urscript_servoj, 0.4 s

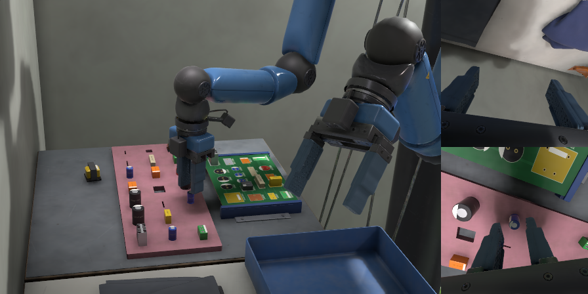R joints -10 8 95 0 -103 1, 481 -149 59, 0 0 -100, -15 99 0, 33. L joints 17 20 118 0 -94 -17, 607 379 315, 65 20 -73, -7 98 20, 94. Torso joints 735. Base. Camera 1130 908 700, -52 -75 -41, -83 55 3
servoj([-0.1665, 0.1436, 1.6569, -0.0021, -1.8009, 0.0165]) # right
rq_move(165) # right
servoj([0.3028, 0.3435, 2.0532, 0.0032, -1.6478, -0.3040]) # left
rq_move(0) # left
set_torso([0.735])
set_base([0.000, 0.000, 0.0000])

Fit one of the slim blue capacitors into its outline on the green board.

servoj([-0.1664, 0.1409, 1.6101, -0.0020, -1.7516, -0.0007]) # right
